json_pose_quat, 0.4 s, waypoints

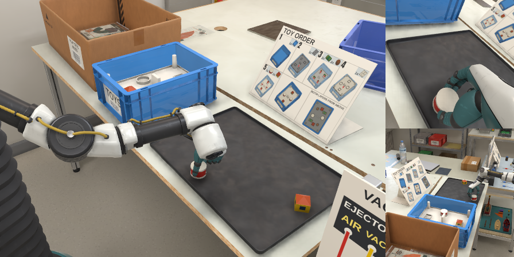R 436 -585 40, -6 26 -96, 97 23 0, 40, tips 15 17 124, 24 72 126, 6 72 125, -10 40 61, -21 40 55. Base. Camera -231 -1023 746, 67 46 -58, 56 -83 -1
{"arm": {"position": [0.436, -0.585, 0.040], "rotation": [0.103, -0.617, -0.776, -0.084], "gripper": 0.040, "thumb": [0.015, 0.017, 0.124], "index": [0.024, 0.072, 0.126], "middle": [0.006, 0.072, 0.125], "ring": [-0.010, 0.040, 0.061], "little": [-0.021, 0.040, 0.055]}, "base": [0.000, 0.000, 0.000]}

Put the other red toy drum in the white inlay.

{"arm": {"position": [0.448, -0.573, 0.090], "rotation": [0.103, -0.616, -0.776, -0.084], "gripper": 0.026, "thumb": [0.016, 0.030, 0.122], "index": [0.023, 0.063, 0.125], "middle": [0.006, 0.065, 0.123], "ring": [-0.010, 0.040, 0.058], "little": [-0.021, 0.041, 0.052]}, "base": [-0.001, 0.000, 0.000]}
